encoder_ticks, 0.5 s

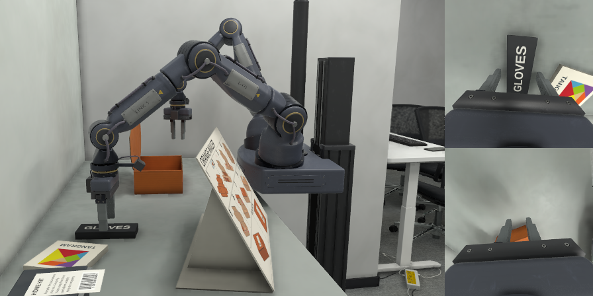R joints 7 21 -1 112 -27 47 -61, 407 -278 147, 0 0 -100, -96 30 0, 30. L joints 15 54 -15 66 -8 53 -19, 565 413 41, 0 0 -100, 1 100 0, 76. Torso joints 541. Base. Camera 341 1423 422, -7 -98 -19, -100 7 1
2127,2286,2042,3328,1737,2585,1349,30,2217,2667,1879,2795,1960,2651,1828,76,541,0,0,2048

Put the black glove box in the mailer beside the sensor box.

2127,2286,2042,3327,1737,2585,1350,30,2230,2704,1882,2786,1961,2624,1825,54,541,0,0,2048
